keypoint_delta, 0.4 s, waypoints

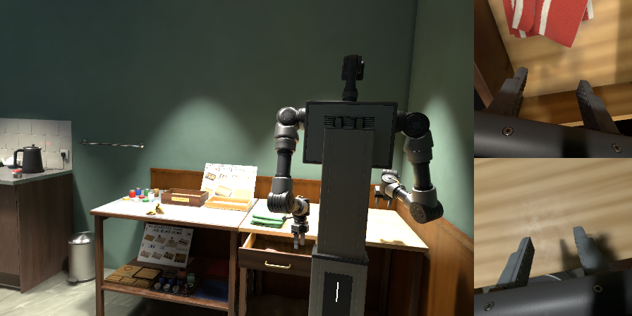R 817 441 1759, 12 88 46, 97 0 -25, 48. L 350 638 1655, 3 100 0, 60 -2 80, 59. Base. Camera 1423, 0 12 99, 100 -3 0

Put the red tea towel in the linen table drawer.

R500500500 L497509504498498504498500504 B500500500
